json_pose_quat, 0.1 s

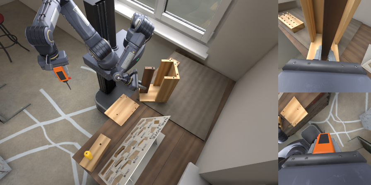R 100 -501 352, 1 2 -100, -51 -86 -2, 42. L 382 -137 109, 64 54 -54, 65 -76 0, 18. Base. Camera 653 -682 970, -26 47 -84, 79 60 9
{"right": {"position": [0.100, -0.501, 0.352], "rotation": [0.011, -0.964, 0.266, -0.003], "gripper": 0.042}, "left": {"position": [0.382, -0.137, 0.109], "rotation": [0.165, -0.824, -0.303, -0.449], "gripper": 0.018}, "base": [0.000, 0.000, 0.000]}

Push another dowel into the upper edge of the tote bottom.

{"right": {"position": [0.100, -0.501, 0.355], "rotation": [-0.001, -0.966, 0.260, -0.001], "gripper": 0.032}, "left": {"position": [0.383, -0.134, 0.103], "rotation": [0.164, -0.828, -0.304, -0.442], "gripper": 0.000}}
